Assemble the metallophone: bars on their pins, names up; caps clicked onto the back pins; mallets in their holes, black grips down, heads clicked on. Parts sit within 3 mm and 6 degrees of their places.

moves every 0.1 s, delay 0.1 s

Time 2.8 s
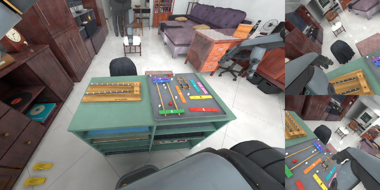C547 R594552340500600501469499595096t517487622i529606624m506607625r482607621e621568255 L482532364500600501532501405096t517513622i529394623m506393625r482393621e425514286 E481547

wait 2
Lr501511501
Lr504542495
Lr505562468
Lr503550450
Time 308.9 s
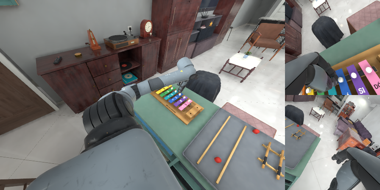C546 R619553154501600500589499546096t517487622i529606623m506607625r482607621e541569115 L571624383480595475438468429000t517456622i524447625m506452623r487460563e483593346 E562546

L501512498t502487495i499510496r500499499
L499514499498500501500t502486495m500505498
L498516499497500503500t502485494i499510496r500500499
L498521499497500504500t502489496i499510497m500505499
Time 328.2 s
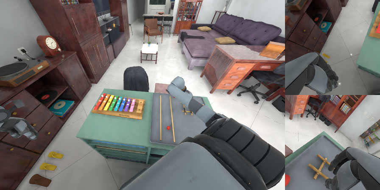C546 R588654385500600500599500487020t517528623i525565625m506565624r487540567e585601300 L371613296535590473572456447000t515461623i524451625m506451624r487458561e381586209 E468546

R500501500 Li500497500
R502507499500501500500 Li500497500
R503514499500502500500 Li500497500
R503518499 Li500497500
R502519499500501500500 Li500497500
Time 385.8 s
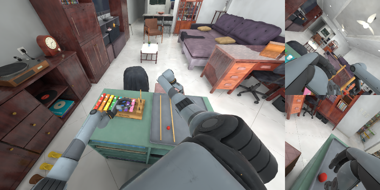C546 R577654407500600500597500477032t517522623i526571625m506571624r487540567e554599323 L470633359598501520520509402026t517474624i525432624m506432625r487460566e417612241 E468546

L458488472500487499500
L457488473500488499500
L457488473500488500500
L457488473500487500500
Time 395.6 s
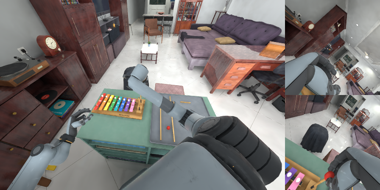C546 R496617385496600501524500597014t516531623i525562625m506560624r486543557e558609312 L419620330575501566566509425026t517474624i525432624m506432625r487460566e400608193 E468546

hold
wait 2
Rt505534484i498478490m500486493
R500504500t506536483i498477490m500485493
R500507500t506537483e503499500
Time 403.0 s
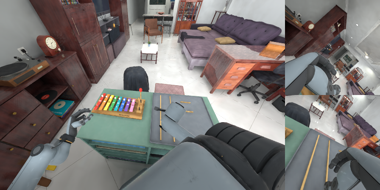C546 R545642336500600500548500588034t517522624i526572625m506572625r487540566e591606245 L419620330575501566566509425026t517474624i525432624m506432625r487460566e400608193 E468546

R504527481
R503523484
R502518487
R501512491e503494494
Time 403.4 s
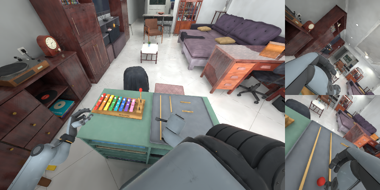C546 R546653329500600500548500588034t517522624i526572625m506572625r487540566e592601237 L419620330575501566566509425026t517474624i525432624m506432625r487460566e400608193 E468546

R501506496
hold
hold
hold
R499505503
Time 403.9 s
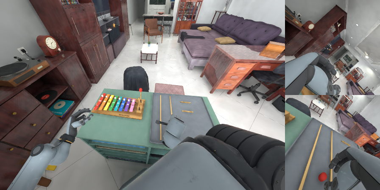C546 R546654328500600500548500588034t517522624i526572625m506572625r487540566e592600236 L419619330575501566566509425026t517474624i525432624m506432625r487460566e400608193 E468546

R499512506500499500500
R499517506
R499517504
R500515501
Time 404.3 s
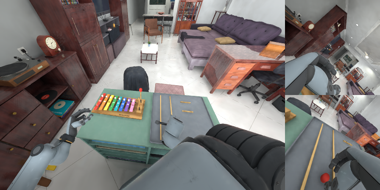C546 R546660330500600500547500588034t517522624i526572625m506572625r487540566e591603238 L419620330575501566566509425026t517474624i525432624m506432625r487460566e400608193 E468546

R500511499
R500506500
hold
hold
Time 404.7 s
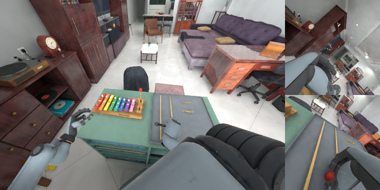C546 R546664330500600500547500588034t517522624i526572625m506572625r487540566e591603238 L419619330575501566566509425026t517474624i525432624m506432625r487460566e400608193 E468546

hold
Rt500503500i500496500m500497500
Rt500505500i499493500m500495500
Rt500505500m500495500
Rt500505500i499493500m500495500
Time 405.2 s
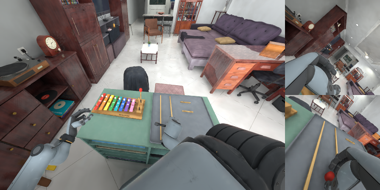C546 R546664330500600500547500588028t517524624i525569625m506570625r487540566e591603238 L419619330575501566566509425026t517474624i525432624m506432625r487460566e400608193 E468546

Rt500504500i499493500m500495500
Rt500504500i499493500m500495500
Rt500499500i500498499m500495500
Rm500495500
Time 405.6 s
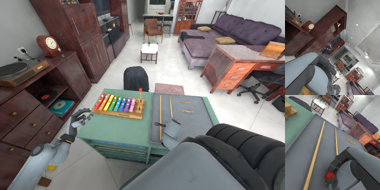C546 R546664330500600500547500588018t516528624i525562626m506563625r487540566e591603238 L419620330575501566566509425026t517474624i525432624m506432625r487460566e400608193 E468546

Rt501503499i500496499m500499500
Rt502515496i499491498m500497498r500501499
Rt502523493i499487496m500493496r500500497
Rt502523493m500492496
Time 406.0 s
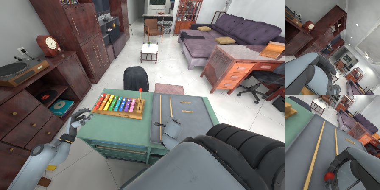C546 R546664330500600500547500588016t516528623i525561625m506561624r487540565e591603238 L419620330575501566566509425026t517474624i525432624m506432625r487460566e400608193 E468546

Ri499487496m500492496r500500497
Rt504522493m500491496r500500497
Rr500500497
Ri499487495r500500497
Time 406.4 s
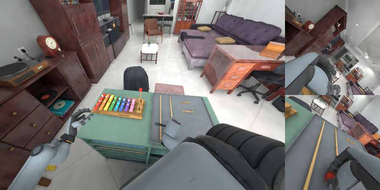C546 R546664330500600500547500588014t516529623i525560625m506560624r487540561e591603238 L419620330575501566566509425026t517474624i525432624m506432625r487460566e400608193 E468546

Rt504523492i499486495r500500497
Rt504524492r500501498
Rm500491496r500501498
R500496500t504525492r500501499
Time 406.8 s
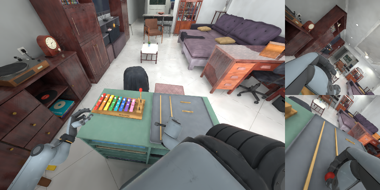C546 R546664330500600500547500588014t516529623i525560625m506560624r487540558e591603238 L419620330575501566566509425026t517474624i525432624m506432625r487460566e400608193 E468546

R500491501t504525491i499485494m500490495r500501499
R500487506t504526491r500501499
R499485512r500501499e502504513
R496481520t504527490i499484494m500489495e501507520
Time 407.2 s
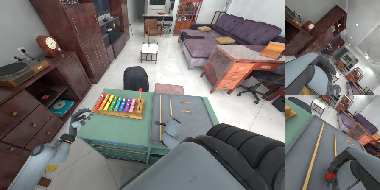C546 R546659332500600500547500588014t516530623i525560625m506560624r487542557e591604240 L419619330575501566566509425026t517474624i525432624m506432625r487460566e400608193 E468546

R495476525499499500500e498511525
R490472527499498500500t505528490e495514530
R485469527500496500500e494514534
R478468525501494500500e492512538
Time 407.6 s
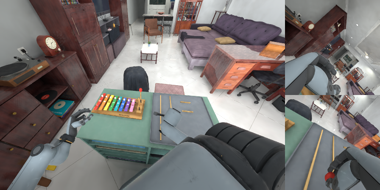C546 R542648342500600500545500589014t516530624i525560625m506560624r486543556e589609253 L419620330575501566566509425026t517474624i525432624m506432625r487460566e400608193 E468546

R472469523500492500500
R467469521500489500500
R463469519500488500500
R460470516500487500500
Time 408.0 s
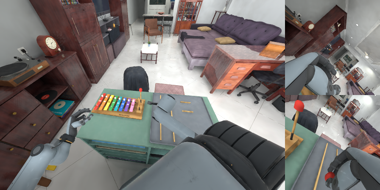C546 R532636351500600500535500594014t516530624i525560625m506560624r486543556e586613267 L419619330575501566566509425026t517474624i525432624m506432625r487460566e400608193 E468546

R457470515500487500500
R457470514500487500500e476501546
R458470515500486501500e475497544
R459472514500487501500e474496540
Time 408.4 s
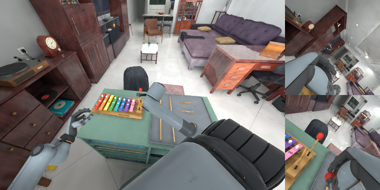C546 R512621359501600500514500599014t516530624i525560625m506560624r486543556e573615292 L419619330575501566566509425026t517474624i525432624m506432625r487460566e400608193 E468546

R462474513500488501500
R468480511500490500500
R474486509500492500500
R484496505500494501500
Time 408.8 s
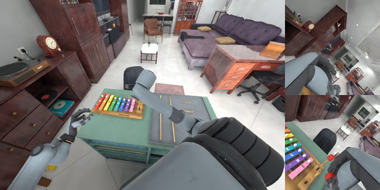C546 R498612364501600500499500600014t516530624i525560625m506560624r486543556e565613303 L419619330575501566566509425026t517474624i525432624m506432625r487460566e400608193 E468546

R493505502
R498506500
hold
hold
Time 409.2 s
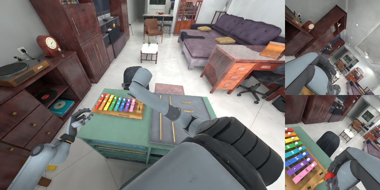C546 R493612366500600500493500600014t516530624i525560625m506560624r486543556e562612305 L419619330575501566566509425026t517474624i525432624m506432625r487460566e400608193 E468546

R500504500500500502500
R500509500499500503500
R500510500499500503500
R500509500500500503500
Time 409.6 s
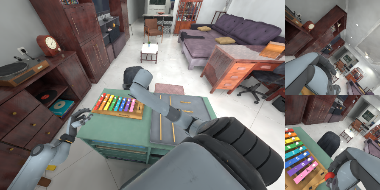C546 R493614366498600499493501600014t516530624i525560625m506560624r486543556e563613303 L419619330575501566566509425026t517474624i525432624m506432625r487460566e400608193 E468546

R500507499
R499505500
R499505500
R500505501
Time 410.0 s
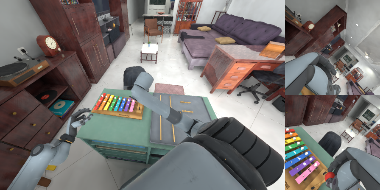C546 R492617366495600499493500600014t516530624i525560625m506560624r486543556e564614301 L419619330575501566566509425026t517474624i525432624m506432625r487460566e400608193 E468546

Rt506529489i499483494
hold
hold
Rt506537483i498478490m500484492
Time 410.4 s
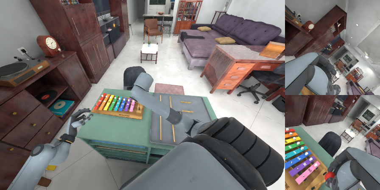C546 R492618366495600499493500600014t517530624i525561626m506560624r486543556e564614301 L419619330575501566566509425026t517474624i525432624m506432625r487460566e400608193 E468546

R500503500t506539481i498476489m500483491
R501505500
R501507499t507539481
R501509499498500499500
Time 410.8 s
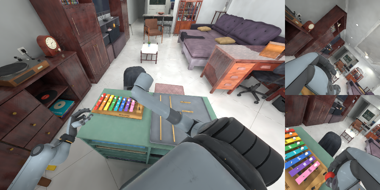C546 R492618366495600499493500600013t516531623i525560625m506560624r486543556e564614301 L419619330575501566566509425026t517474624i525432624m506432625r487460566e400608193 E468546

R500511500497500499500
R500513500497500498500
R501516500496500498500
R501516500496500498500
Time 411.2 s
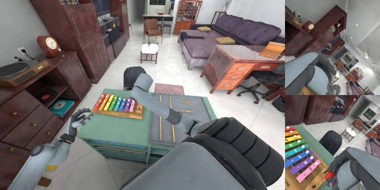C546 R492620366496600497493502600013t516531623i525560625m506560624r486543556e564614301 L419619330575500566566509425026t517474624i525432624m506432625r487460566e400608194 E468546

R501519500496500498500t506539481i498477490m500483491
hold
hold
R501516500498500499500
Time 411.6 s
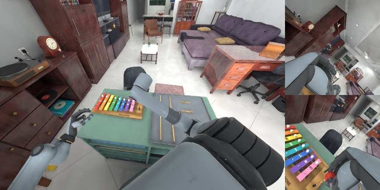C546 R492620367497600496493504600013t516530623i525560625m506560623r486543556e563614302 L419619331575500566566509425026t517474624i525432624m506432625r487460566e400608194 E468546

R501512500499500500500
R501509501500500500500
R501505501501500501500
R500503500502500501500
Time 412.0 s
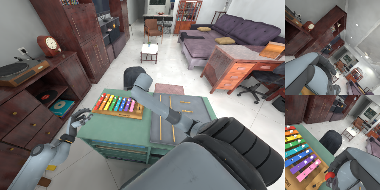C546 R492620366496600497493503600013t515530623i525560625m506560624r486543556e564614301 L419619330575500566566509425026t517474624i525432624m506432625r487460566e400608194 E468546

R500501500502500501500
hold
R500501501
hold
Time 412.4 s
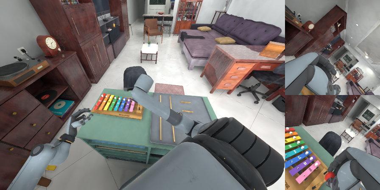C546 R492620366495600500493500600013t515530623i525560625m506560624r486543556e565615299 L419619330575501566566509425026t517474624i525432624m506432625r487460566e400608193 E468546

hold
Rt507537483i498479491m500484492
R500502500t505530488i499482493m500487494r500501500
R500503500t504523492i499486495m500490496
R501504500t504517495i499489496m500493497
Rt503514496i499491497m500494498
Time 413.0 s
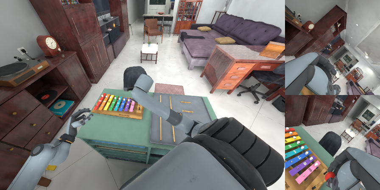C546 R492620366494600500493500600014t515530623i525560625m506560624r486543556e565615299 L419619330575501566566509425026t517474624i525432624m506432625r487460566e400608193 E468546

R500504500t503512497i499492497m500496498
Rt502511498i499493498m500497499
Rt502510498
Rt501507499i500495499m500498500
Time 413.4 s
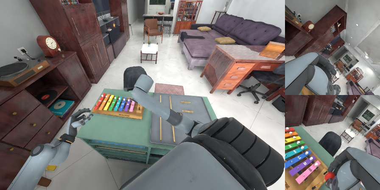C546 R492620366494600500493500600015t516529624i525560625m506560624r486543556e565615299 L419619330575501566566509425026t517474624i525432624m506432625r487460566e400608193 E468546

Rt500503500i500498500m500499500
Rt500500499i500501500m500501500
Rt500499500
Rt500499500i500502500m500502500
Rt500498500i500503500m500503500
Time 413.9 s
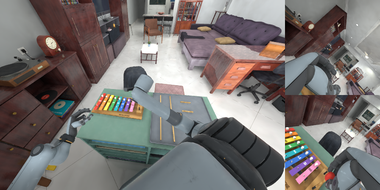C546 R492620366495600500493500600018t515527624i525562625m506562624r486543556e565615299 L419619330575501566566509425026t517474624i525432624m506432625r487460566e400608193 E468546

Rt501495499i501507499m500506500r500499502
Rt501492499i501511499m500510500r500498505
Rt501495500r500497506
Rt501499500i500505500r500498507
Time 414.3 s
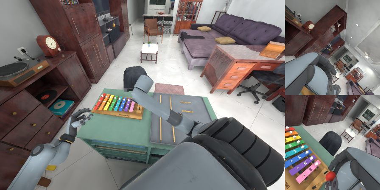C546 R492621366495600499493500600030t516522623i525569625m506568624r487542559e565615299 L419619330575501566566509425026t517474624i525432624m506432625r487460566e400608193 E468546

Ri500501500
Rr500500503
R500499500r500500502
hold
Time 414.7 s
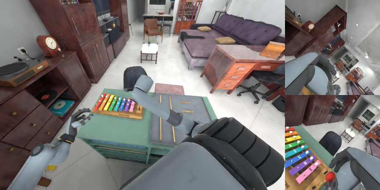C546 R492621366495600499493500600036t517521623i526573625m506573624r487540566e565615299 L419619330575501566566509425026t517474624i525432624m506432625r487460566e400608193 E468546

hold
R500495500
R500488500
R500483500e498495509
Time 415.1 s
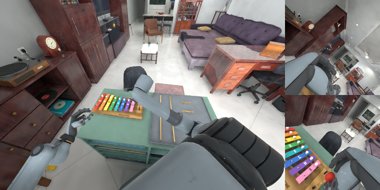C546 R492619366495600500493500600036t517521623i526573625m506573624r487540567e564614300 L419619330575501566566509425026t517474624i525432624m506432625r487460566e400608193 E468546

R501481500
R506478501
R511477502500502500500
R525481504500505500500
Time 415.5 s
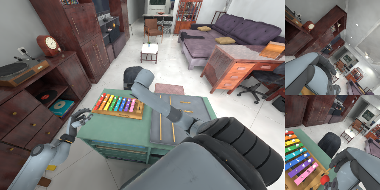C546 R493612366495600499493500600036t517521623i526573625m506573624r487540567e563613303 L419620330575501566566509425026t517474624i525432624m506432625r487460566e400608193 E468546

R538487505500508500500
R548492506500509499500
R552495508500510499500
R552497508500511500500
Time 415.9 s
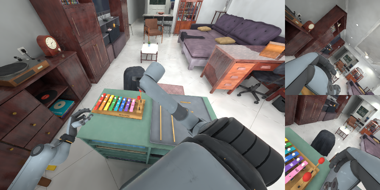C546 R508605368495600500504500600036t517521623i526573625m506573624r487540567e568612301 L419620330575501566566509425026t517474624i525432624m506432625r487460566e400608193 E468546

R552497508500511500500
R552497508500510499500
R552497508500510499500
R551497508500510499500e515497489
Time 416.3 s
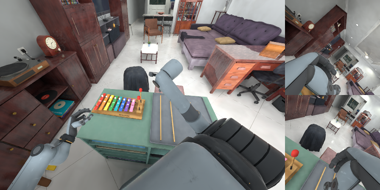C546 R531604371494600501519500598036t517521623i526573625m506573624r487540567e576613293 L419620330575501566566509425026t517474624i525432624m506432625r487460566e400608193 E468546

R551497507500510499500e514496490
R549496507500510500500e511496491
R545497507500509500500
R537498506500508499500
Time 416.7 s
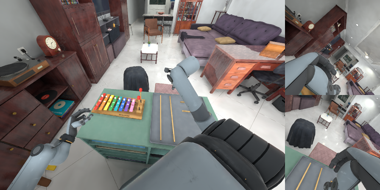C546 R554602375494600502534500594036t517521623i526573625m506573624r487540567e581611288 L419619330575501566566509425026t517474624i525432624m506432625r487460566e400608193 E468546

R529498504500506499500
R521498503500504499500
R513499502500503500500
R506500501
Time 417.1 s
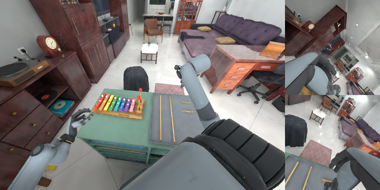C546 R567601376495600502542500591036t517521623i526573625m506573624r487540567e583610287 L419620330575501566566509425026t517474624i525432624m506432625r487460566e400608193 E468546

R502500500
hold
hold
hold
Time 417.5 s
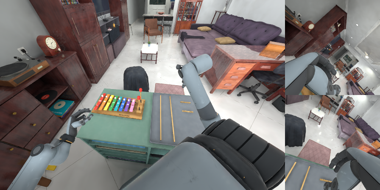C546 R569601377495600502544501590036t517521623i526573625m506573624r487540567e583610287 L419620330575501566566509425026t517474624i525432624m506432625r487460566e400608193 E468546

hold
hold
hold
hold
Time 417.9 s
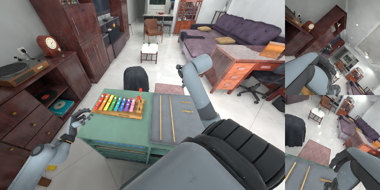C546 R569601377495600502544500590036t517521623i526573625m506573624r487540567e583610287 L419620330575501566566509425026t517474624i525432624m506432625r487460566e400608193 E468546

hold
hold
hold
hold
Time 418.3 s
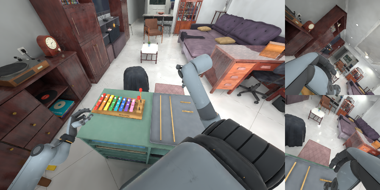C546 R569601377495600502544500590036t517521623i526573625m506573624r487540567e583610287 L419620330575501566566509425026t517474624i525432624m506432625r487460566e400608193 E468546

done
